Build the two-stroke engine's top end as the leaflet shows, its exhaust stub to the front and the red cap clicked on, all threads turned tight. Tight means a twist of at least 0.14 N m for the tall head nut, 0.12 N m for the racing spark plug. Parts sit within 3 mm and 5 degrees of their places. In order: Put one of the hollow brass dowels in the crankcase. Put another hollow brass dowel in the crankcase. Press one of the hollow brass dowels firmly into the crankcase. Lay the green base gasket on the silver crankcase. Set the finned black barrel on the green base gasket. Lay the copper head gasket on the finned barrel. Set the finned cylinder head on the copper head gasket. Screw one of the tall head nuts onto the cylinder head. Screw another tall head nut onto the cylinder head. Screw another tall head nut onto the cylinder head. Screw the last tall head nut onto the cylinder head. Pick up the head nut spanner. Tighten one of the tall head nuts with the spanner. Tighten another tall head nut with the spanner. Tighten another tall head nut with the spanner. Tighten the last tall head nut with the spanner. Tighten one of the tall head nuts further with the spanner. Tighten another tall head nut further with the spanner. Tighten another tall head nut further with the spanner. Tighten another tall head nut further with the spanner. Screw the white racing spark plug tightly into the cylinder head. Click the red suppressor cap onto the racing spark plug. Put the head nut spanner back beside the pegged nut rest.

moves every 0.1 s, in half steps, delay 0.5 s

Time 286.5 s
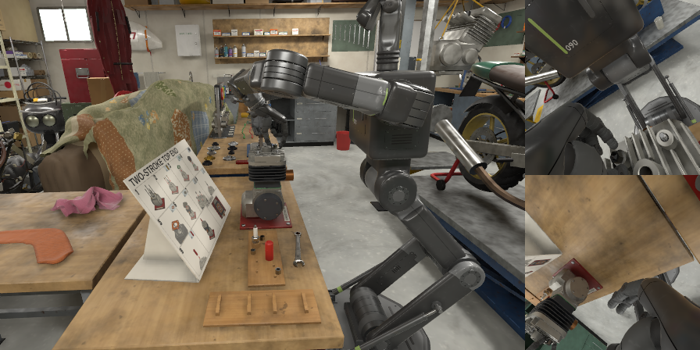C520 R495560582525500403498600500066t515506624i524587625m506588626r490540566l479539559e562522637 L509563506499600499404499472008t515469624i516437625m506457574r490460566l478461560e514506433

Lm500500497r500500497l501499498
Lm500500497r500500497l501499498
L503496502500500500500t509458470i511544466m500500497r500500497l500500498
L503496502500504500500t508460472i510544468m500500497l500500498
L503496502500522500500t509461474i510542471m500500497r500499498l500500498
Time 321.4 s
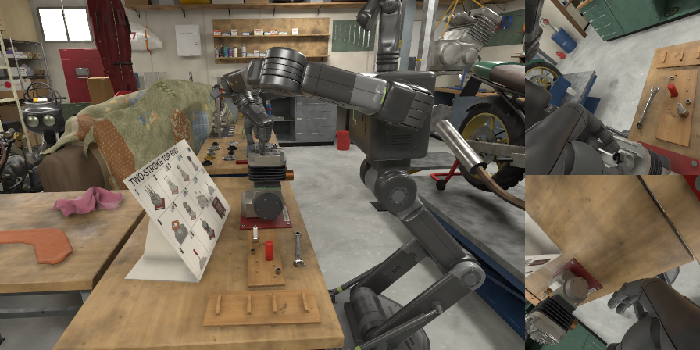C520 R495560582525500403498600500066t515506624i524587625m506588626r490540566l479539559e562522637 L495562488500600501424499564009t516471624i516439626m506456565r490458558l478458552e513505440

L501498498500470500500m500501504r500500502l500500502
L501498498500426500500e503506475
L502498497501390498500r500499501
L502498497501376498500r500499501e513504431
L502498497501374498500r500499501e521496420
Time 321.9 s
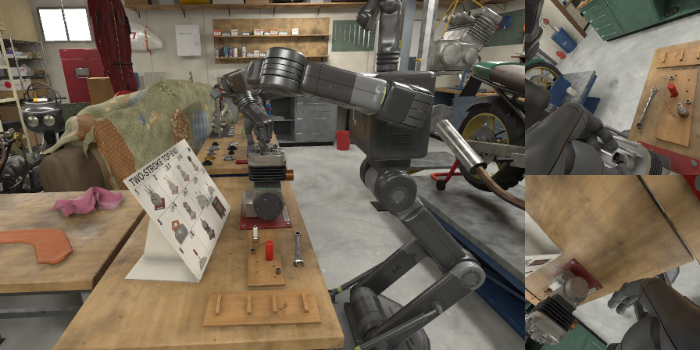C520 R495560582525500403498600500066t515506624i524587625m506588626r490540566l479539559e562522637 L495562488500600501424499564010t515471624i515436626m507456571r490461563l479461558e513505440

L502498497500374500500
L504498498502374501500
L504496498502374501500
L502496497503376499500
L502498497503374499500
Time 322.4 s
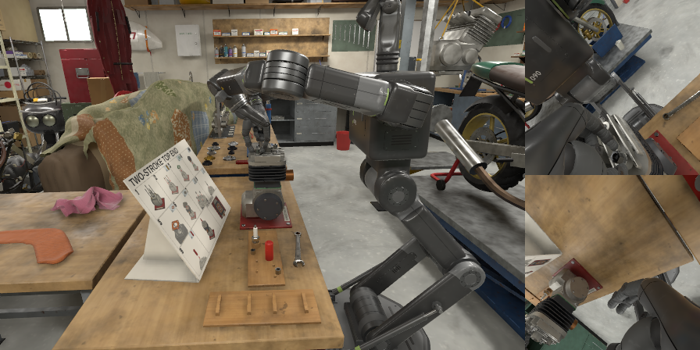C520 R495559582525500403498600500066t515506624i524587625m506588626r490540566l479539559e562522637 L495562488500600500400500500010t515471624i515436626m507456574r490460565l478461559e514506432

L503498499503376499500e565460426
L503496499502380501500
L503496499502388501500e561408481
L503498499502400501500
L504498501502412501500e553364561
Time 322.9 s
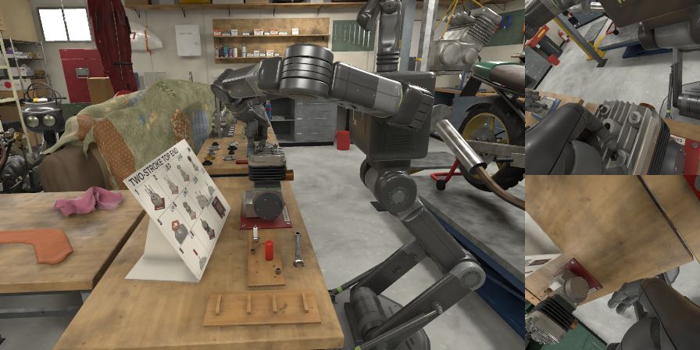C520 R495559582525500403498600500066t515506624i524587625m506588626r490540566l479539559e563522637 L495562488500600500448500415010t515471624i515436626m507456574r490460566l479461559e523505410

L503496499502422501500
L502496497500436500500e544384595
L502496497500448500500e526436564
L502498497501456498500e511472534
L501498496503458499500e504488519
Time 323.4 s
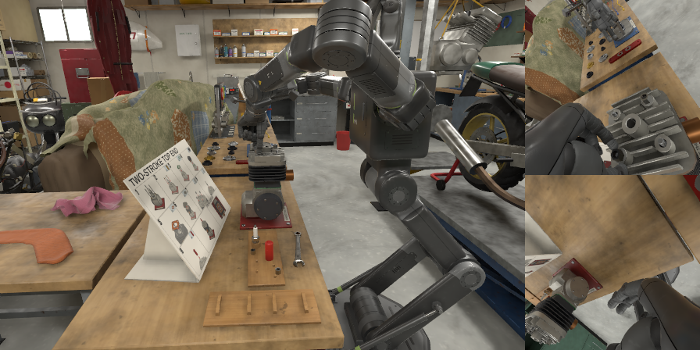C520 R495559582525500403498600500066t515506624i524587625m506588626r490540566l479539559e562521637 L495562488500600500536500407010t515471624i515436626m507456574r490460566l479461559e537489401

L499498497502458501500e493504503
L500500500500444500500e477524491
L500498500500418500500e457540495
L500498500500394500500e440544517
L500496500502378501500
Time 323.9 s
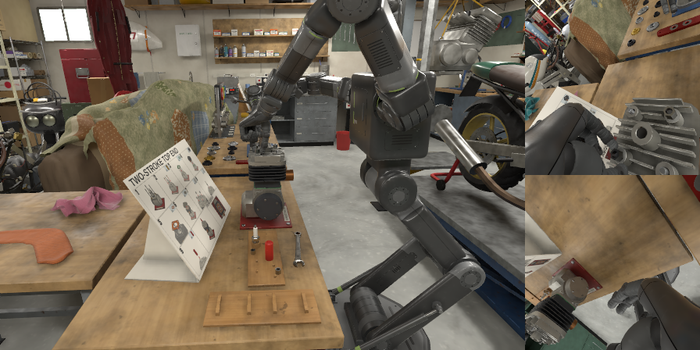C520 R496560582525500403498600500066t515506624i524587625m506588626r490540566l479539559e562522637 L495562488500600500574500433010t515471624i515436626m507456574r490460566l479461559e545467417

L501498498500374500500
L500498500500374500500e462496612
L503500499501372498500e444536585
L504500498501372498500e433566563
L503500495499372497500t499498500i500502500
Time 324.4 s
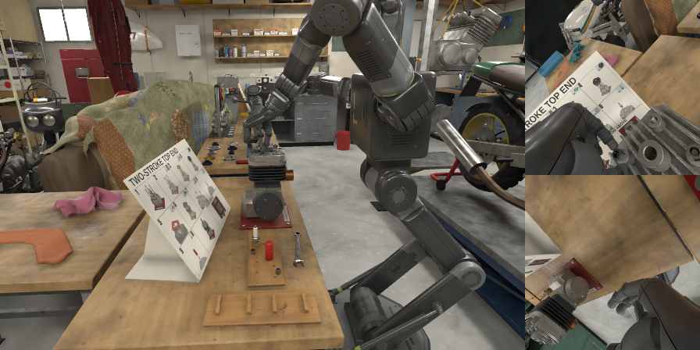C520 R495559582525500403498600500066t515506624i524587625m506588626r490540566l479539559e562522637 L495562488500600501599500488010t515471624i515436626m507456574r490460566l479461559e539472417

L501500496499374497500
L503500499501392498500t500496500i501506500
L503500499500434500500t500495500i501507500
L504500498500474500500t500495500i501507500
Lt500498500i500502499
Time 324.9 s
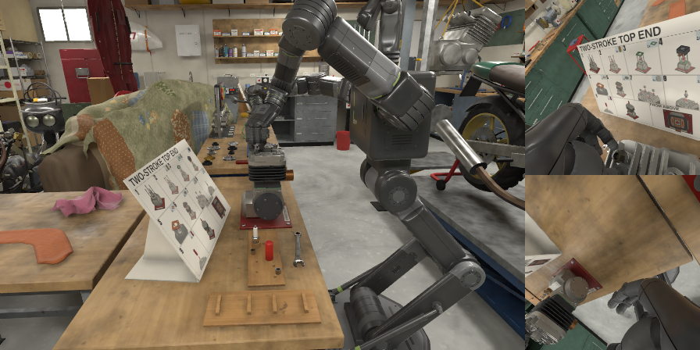C520 R495559582525500403498600500066t515506624i524587625m506588626r490540566l479539559e562522637 L495562488499600501561500579010t515471624i515436626m507456574r490460566l479461559e527478437

L502500497500518500500t501495498i501508497
L502500497500560500500t501489496i502512495m500500497r500500497l500500498
L502498497500600500500t502485494i503516494l501500497e517480458
L502498497500622500500t501485495m500500497r500500497
L502498497499626502500m500500497r500500497l501499497
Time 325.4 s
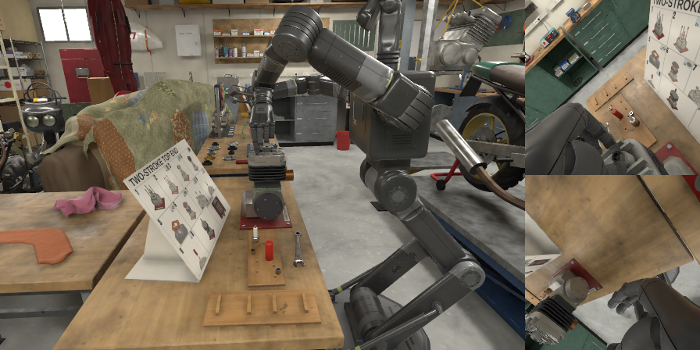C520 R495560582525500403498600500066t515506624i524587625m506588626r490540566l479539559e562522637 L495562488499600501505499600003t515467625i516442627m507456574r490460566l479461559e521484446

L501498498501624503500m500500497r500500497e526498406
L503498499502626501500m500500497r500500497l500500498
L504498498500626500500m500500497r500499497l500500498e535522381
L504498498500626500500
L504498498500620500500t501487496m500500497r500499498l500499498e540542389
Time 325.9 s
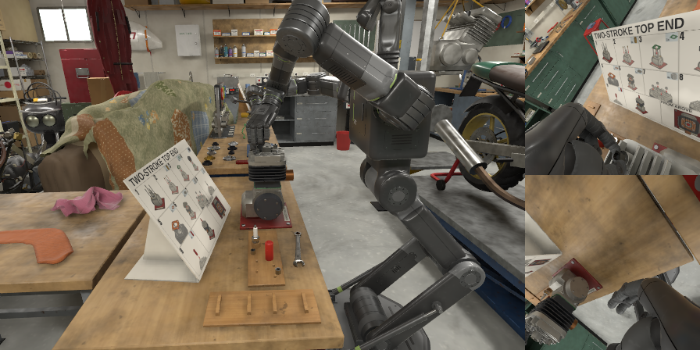C520 R495559582525500403498600500066t515506624i524587625m506588626r490540566l479539559e562522637 L495563488500600500563500577001t516466624i516443626m507456571r490460562l479461556e524481439

L504498498502614501500e541534409
L505498496502600501500m500500497r499499498
L505498496503588499500
L504498498501580498500m500499499r500499499l500499499
L502498497501578498500e494560469
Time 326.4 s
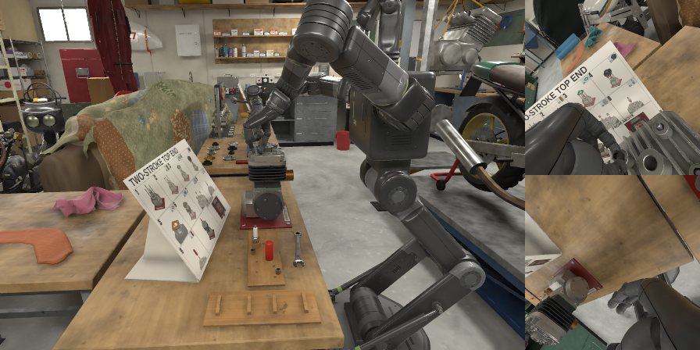C520 R495560582525500403498600500066t515506624i524587625m506588626r490540566l479539559e562522637 L495563488500600500599500486001t515465624i516442626m507456566r490459558l479460553e531485413

L502498497503578499500e482586473
L502498497503578499500e473606479
L502498497501588498500e461614500
L502498497498600499500e453602523
L504498498498614499500
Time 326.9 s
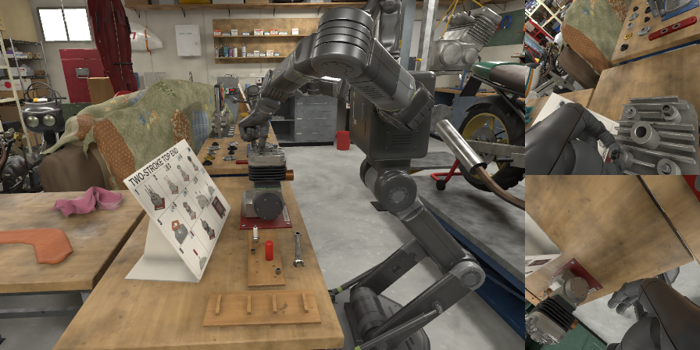C520 R495560582525500403498600500066t515506624i524587625m506588626r490540566l479539559e562522637 L495562488499600500561500421001t515464624i516442626m507456563r490458556l478459551e537493398

L504496498498620499500
L505498496501626498500e440520587
Re501496498 L503498495501626498500
L503498495500628500500e448492605
L502498497499628502500
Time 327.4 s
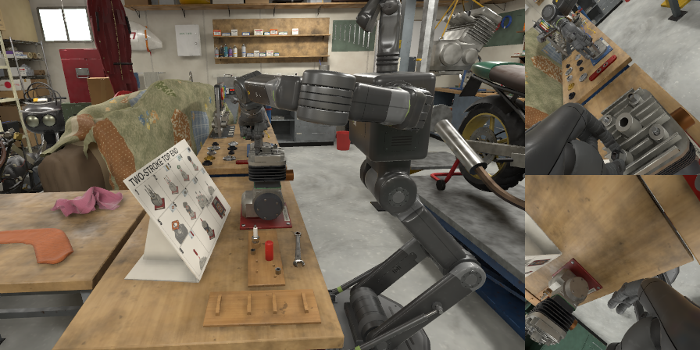C520 R495560582525500403498600500066t515506624i524587625m506588626r490540566l479539559e563522637 L495563488499600500493500400001t515464624i516442626m507455563r490458556l478458551e530515396

L502496497499628502500e467470601
L502496497499626502500t504488496r499499500e480438596
L502496497499626502500e493406595
L503498495499626502500e502412582
L503496495499602502500
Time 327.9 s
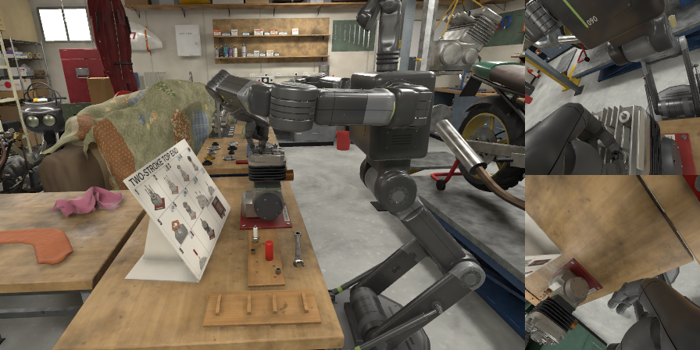C520 R495560582525500403498600500066t515506624i524587625m506588626r490540566l479539559e563522637 L495563488500600501412500453001t514465624i516442626m507455563r490458556l478458551e517521415

L501496496500558500500
L501498496
L501498496500502500500
hold
Lt501489497i501511496
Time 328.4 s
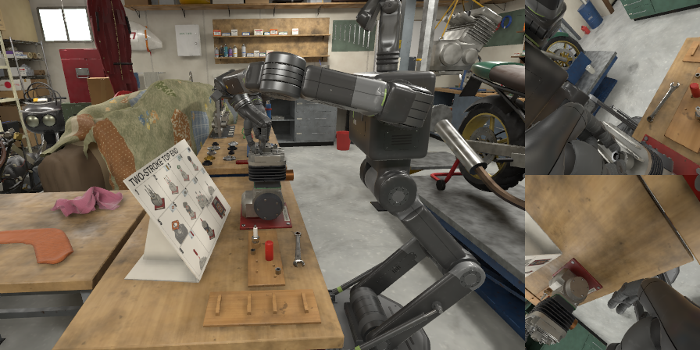C520 R495559582525500403498600500066t515506624i524587625m506588626r490540566l479539559e563522637 L495563488500600501414499552002t516466624i516443626m507455563r490457556l478458551e513507437

Lt500496499i500504499
Lt500501500i500499500
Lt501501500
Lt501502500i501498500
Lt501502500i500498500
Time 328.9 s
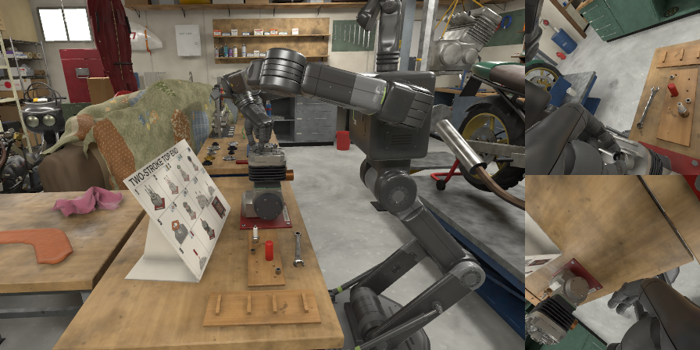C520 R495560582525500403498600500066t515506624i524587625m506588626r490540566l479539559e562522637 L495563488500600501424500565002t515466624i516443626m507455563r490457556l478458551e513505440

Lt500504500i499496500
Lt500502500i499495500m500501503r500501502l500501502
Lt499500500m500502504r500502504l501503503
Lt500499500m500501507r501503504l501502505
Lr500501505
Lr500500504l500500502
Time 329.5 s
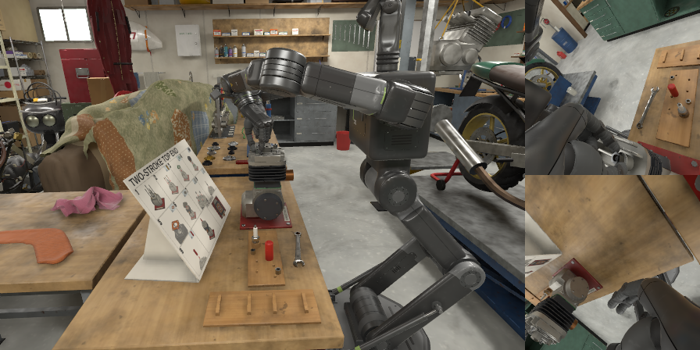C520 R495559582525500403498600500066t515506624i524587625m506588626r490540566l479539559e563522637 L495562488500600501423499564007t516470624i516440626m507455563r490457556l478458551e513505440

L501498498500492500500m499500502r500500504l500500502
L501498498500454500500m499500502r500500502e502502487
L501498498500412500500m500500502r500500502l501500502
L502498497500382500500m500500502e508504445
L503498495501374498500m500500502l500500502
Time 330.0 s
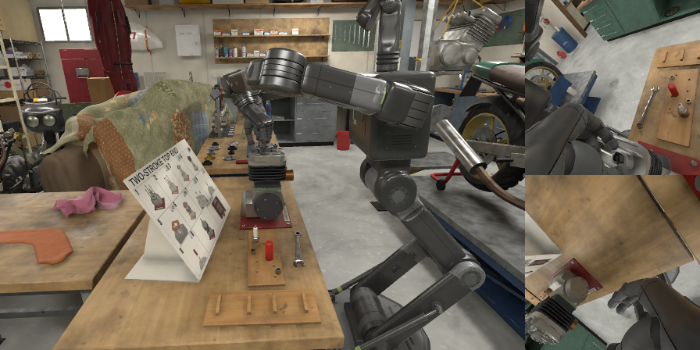C520 R495560582525500403498600500066t515506624i524587625m506588626r490540566l479539559e563522637 L495562488500600501423499564010t515471624i516436626m507457570r490460562l479461556e513505440

L503496495503374499500l500500501e524496412
L504496498503374499500
L503498499502374501500
L503498499501374498500
L502496497502372501500
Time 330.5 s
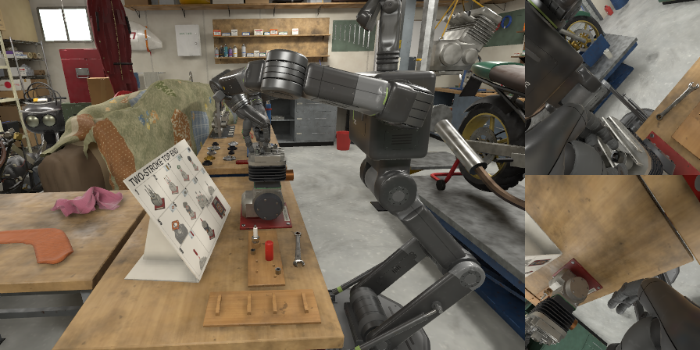C520 R495560582525500403498600500066t515506624i524587625m506588626r490540566l479539559e563522637 L495563488499600500401499513010t515470624i516436626m506457573r490460566l479461559e513506434

L502496497502374501500e565468416
L502496497502378501500
L503498499503384499500e564424464
L503496499503394499500
L503496499502404501500
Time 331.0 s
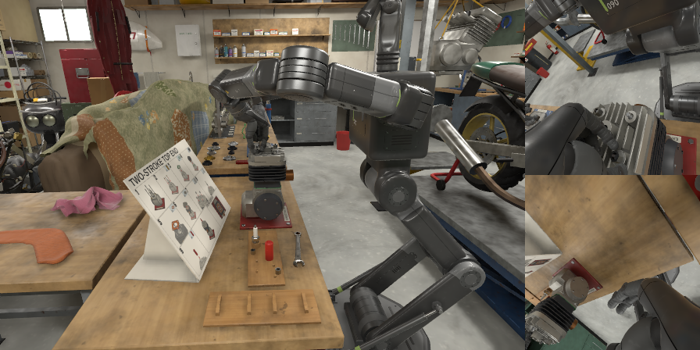C520 R495559582525500403498600500066t515506624i524587625m506588626r490540566l479539559e563522637 L495563488500600500438500422010t515470624i516436626m506457574r490460566l479461559e521506412

L503496502502414501500e552356579
L503498499502428501500e549362602
L502496497500442500500e536404585
L502498497500454500500e519454550
L501498496501456498500e508478527
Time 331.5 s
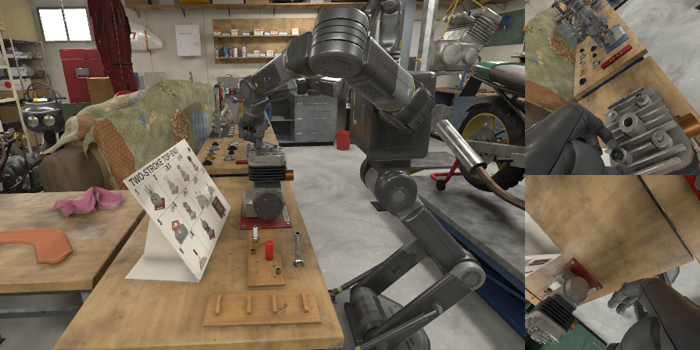C520 R495559582525500403498600500066t515506624i524587625m506588626r490540566l479539559e562522637 L495563488500600500528500404010t515470624i516436626m506457574r490460566l479461559e536492400

L501500496501456498500e499496512
L501498498500456500500e488512497
L500498500500436500500e469532489
L500496500502408501500e448544501
L498498499502384501500e439538536
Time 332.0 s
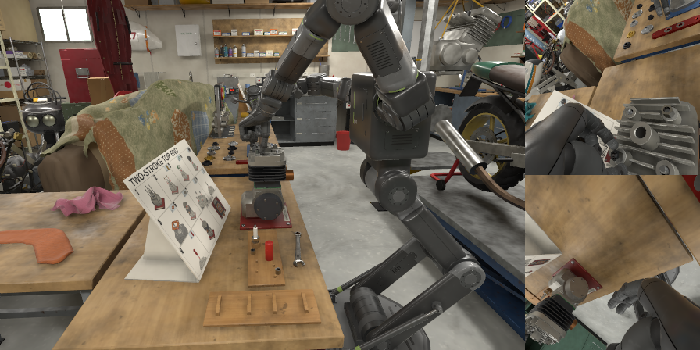C520 R496560582525500403498600499066t515506624i524587625m506588626r490540566l479539559e562522637 L495563488500600500571500429010t515470624i516436626m506457574r490460566l479461559e545468416

L498498499502376501500
L501500498500372500500
L503498499500372500500e462498615
L503498499499372497500e443540582
L504500498499374497500t500499500i500502500e434568557
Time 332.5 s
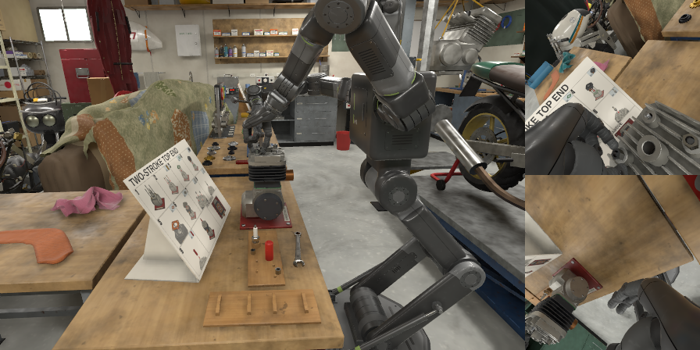C520 R496559582525500403498600500066t515506624i524587625m506588626r490540566l479539559e562522637 L495562488500600501597500476010t515470624i516436626m506457574r490460566l479461559e540471416

L503502495501372496500t500498500
L503502495501376498500t500499500i500503500
L503500499500408500500t500495500i501507500
L503500499500452500500
L504498498500486500500t500495500i501507500
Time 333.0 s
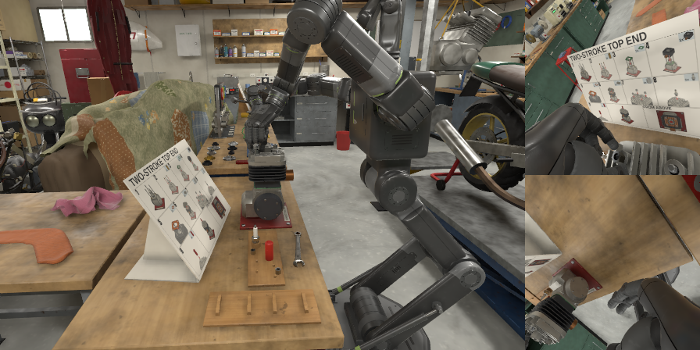C520 R496559583525500403498600499066t515506624i524587625m506588626r490540566l479539559e562522637 L495562488499600501570500571010t515470624i516436626m506457574r490460566l479461559e529475436

L502500497500500500500t500498499i500505498
L502500497500532500500t501492497i501510496m500500499r500500499l500500499
L501500498500578500500t501486495i502514494m500500497r500500497l501500497
L501498498500612500500t501484495i502515494e519478448
L502498497499624502500t501486495m500500497r500500497l501499497
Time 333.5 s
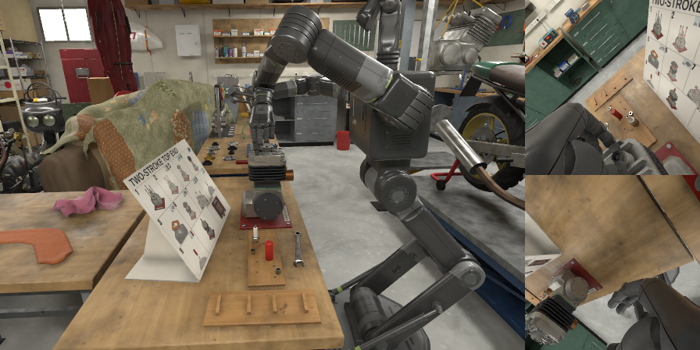C520 R495560582525500403498600500066t515506624i524587625m506588626r490540566l479539559e562522637 L495563488499600501505499600003t515467625i516441627m506457574r490460566l479461559e521485446

L504496498499626502500i502513495m500500497r500500497
L504496498500626500500m500500497l500500498e527502397
L503498499500628500500m500500497r500500497l500500498
L504498498502626501500m500500497l500500498e538526378
L504498498502624501500
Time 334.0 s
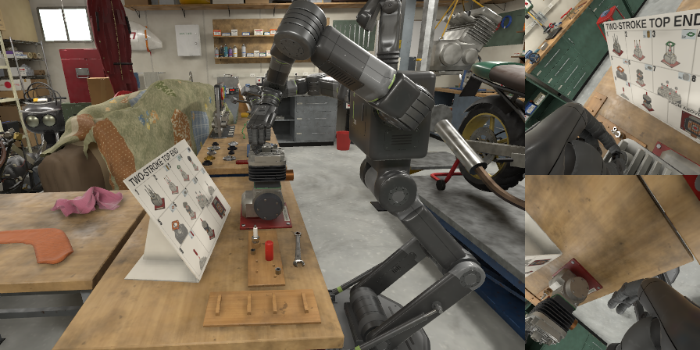C520 R495560582525500403498600500066t515506624i524587625m506588626r490540566l479539559e562522637 L495563488500600501553499585000t516463624i516445625m506457571r490460563l479461557e523483441

L504498498502620501500t499490497m500500497r500499498l500499498e543538394
L504500498500608500500m500500497r500499498e539530422
L504500498500594500500t499492498m500499498
L504500498501584498500t501491497m500499498r500499499l500499499
L502500497503580499500
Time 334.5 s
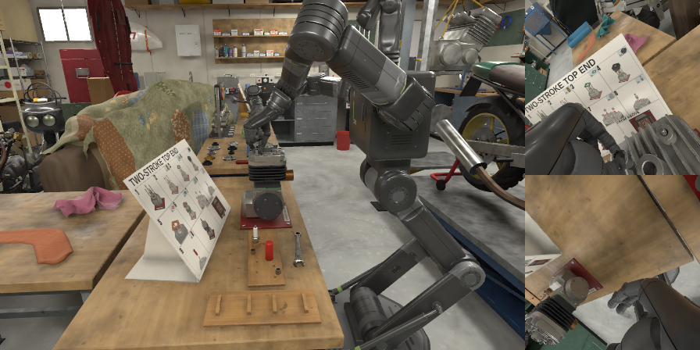C520 R495559582525500403498600500066t515506624i524587625m506588626r490540566l479539559e562522637 L495563488500600500600500498000t516462623i516445625m506456567r490460559l479460553e529484417

L502500497503578499500e491570467
L501500496503578499500t502490497r499499499e479598471
L501500496501582498500e467610487
Re498502499 L501500496498594499500e458614508
L502500497498606499500
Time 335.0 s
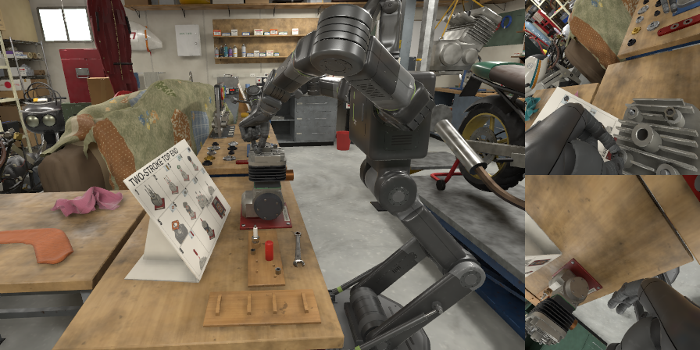C520 R495560582525500403498600500066t515506624i524587625m506588626r490540566l479539559e562523637 L495563488499600500567500426000t515461623i516445625m506455563r490458557l479459551e537492399

L502500497500616500500
L502500497500624500500
L502500497500628500500e439520592
L502500497498628499500e442502603
L502500497498626499500e451486607
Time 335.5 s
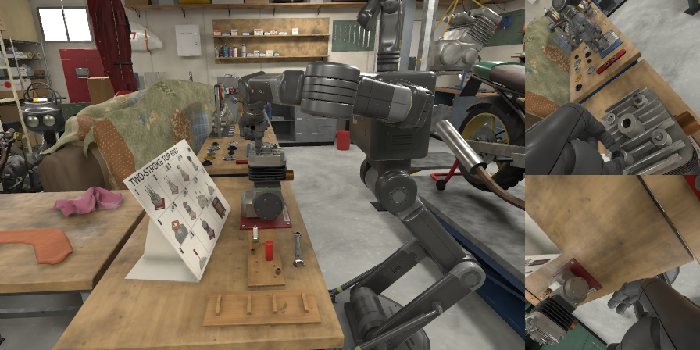C520 R495560582525500403498600500066t515506624i524587625m506588626r490540566l479539559e562522637 L495562488499600500504500400000t516463624i516444626m506455563r489457556l479458551e532512395

L502500497497626501500
L501498498499626502500e472458602
Re502504501 L502500497499626502500e483430595
L502498497499626502500e497404590
L502498497499620502500e504424573
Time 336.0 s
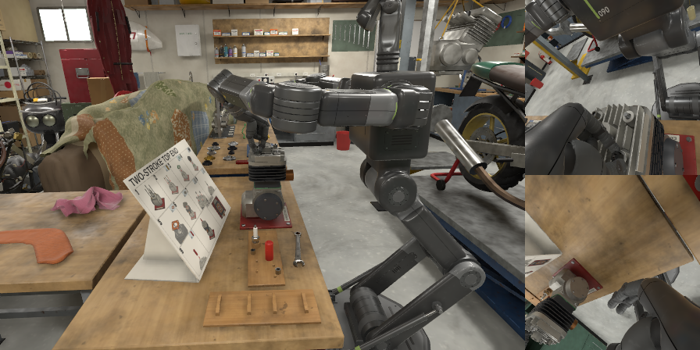C520 R495560582525500403498600500066t515506624i524587625m506588626r490540566l479539559e562523637 L495563488500600501418500443001t515465624i516442626m506455563r489457556l479458551e518521412

L502498497499586502500t498486495
hold
L501500496500510500500
L501500498
Lt497485495
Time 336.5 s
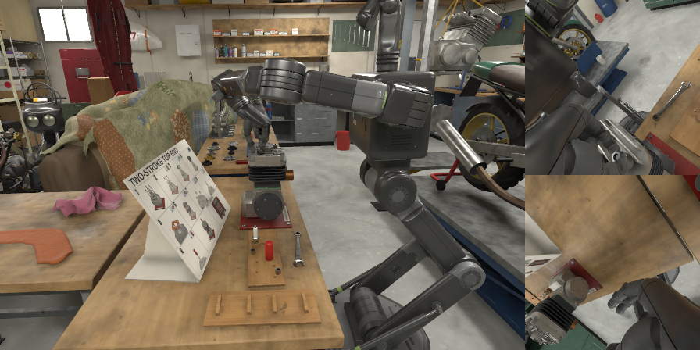C520 R495560582525500403498600500066t515506624i524587625m506588626r490540566l479539559e563522637 L495563488500600501409499541002t518465625i516442626m506455563r489457556l479458551e512510435

Lt499492498i501507498
Lt500499500i500501500
Lt501501500i500499500
Lt500501500i500499500
Lt500502500i500498500
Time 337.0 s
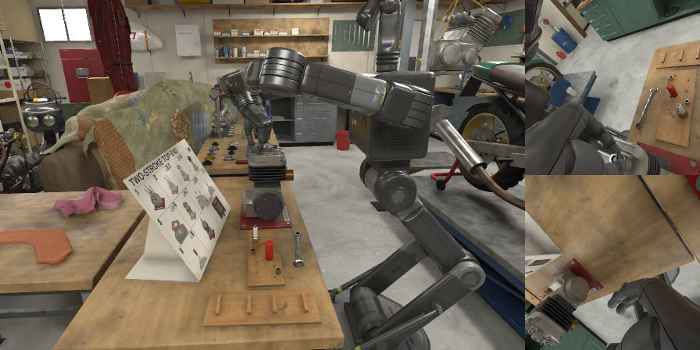C520 R495559582525500403498600500066t515506624i524587625m506588626r490540566l479539559e562522637 L494563487500600501424500564000t516465624i516445625m506455562r489457556l479458551e513505440

Lt499502500i499498500
Lt499508499i499491499m500500502r500501502l500502502
Lt498508499i499490498m500501507r500501504l500502505
Lt498504500i499492500m500501505r501503505l500501504
Lt499500500i500498500m500500507r501501506l500500502
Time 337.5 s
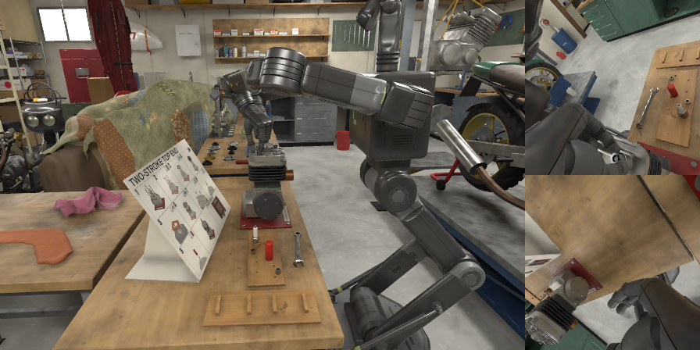C520 R495559582525500403498600500066t515506624i524587625m506588626r490540566l479539559e563522637 L495563487500600500424500564004t517467625i516442626m506455562r489457556l479458551e513505440

Lm500500505r500500504l500500502
Li500502500m500500505r500499503
L502488497r500500502
L502468497500498500500l500500502e507472507
L506450485500484500500t500499500i500501500r500501501l501501503e514460490
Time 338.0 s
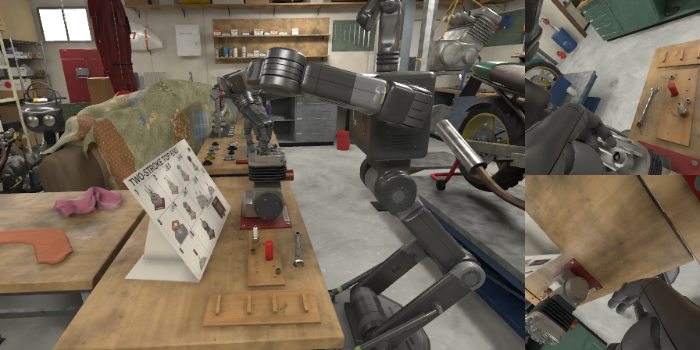C520 R495560582525500403498600500066t515506624i524587625m506588626r490540566l479539559e563522637 L495563488500600501423499564017t515475624i515431625m507457568r490460561l478460555e513505440

L510448461500456500500t500490498i501510498m500500499r500500499l501500501e518462459
L516458431500426500500t500498500i501503500m500500501r500500501l501500501e527476412
L517470408500400500500t500501501i500498501e538484381
L520488397501388498500i499495501e553496359
L520512393501382498500e566510351
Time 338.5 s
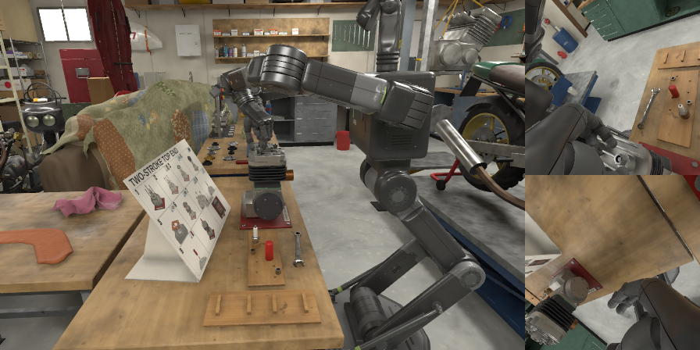C520 R495559582525500403498600500066t515506624i524587625m506588626r490540566l479539559e563522637 L495559488500600501423500563015t515474624i515433625m507457574r490459565l478460558e513504440

L522538394501382498500t500501500e581520350
L522562394501382498500e595534354
L521578395501382498500e610558357
L522584394500380500500e627576364
L522586394500382500500e638576384
